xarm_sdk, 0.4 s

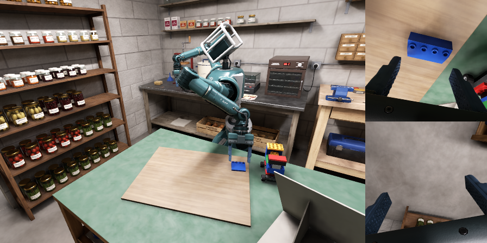R 396 -308 218, 0 0 -100, 0 100 0, 110. L -9 549 59, 4 41 -91, -100 7 -1, 73. Base. Camera 136 1304 597, 13 -90 -41, -99 -13 -5
right.set_servo_cartesian([396.1, -308.5, 218.4, 180.0, 0.0, -180.0])
right.set_gripper_position(850)
left.set_servo_cartesian([-8.7, 549.1, 59.4, -179.3, 24.5, -93.6])
left.set_gripper_position(562)
base.move(0.0, 0.0, 0.0)

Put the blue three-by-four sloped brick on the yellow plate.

right.set_servo_cartesian([396.1, -308.5, 218.3, 180.0, 0.0, -180.0])
left.set_servo_cartesian([-7.0, 549.5, 46.3, -179.3, 24.5, -93.7])
